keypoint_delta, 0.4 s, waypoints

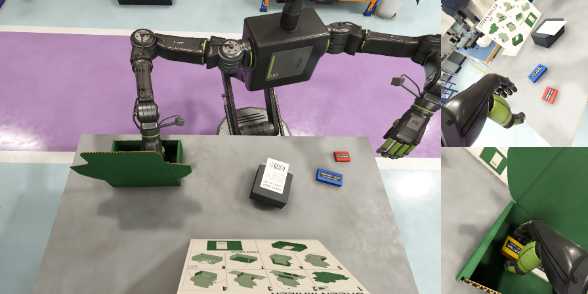R -206 839 354, 1 100 -2, 3 -2 -100, 54, tips 15 11 124, 21 80 125, 4 81 125, -13 81 122, -27 82 110. L 559 705 387, 0 100 0, 53 0 85, 51, tips 15 -14 124, 21 -80 125, 4 -80 125, -13 -80 121, -28 -83 109. Base. Camera 1657, 1 89 46, 100 -2 0

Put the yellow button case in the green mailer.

R500486501500501504500501495t500498500i500501500m500501500r500501500l500501499 L500500500502500504497500496t500500500i500500500m500500500r500500500l500500500 B500500500
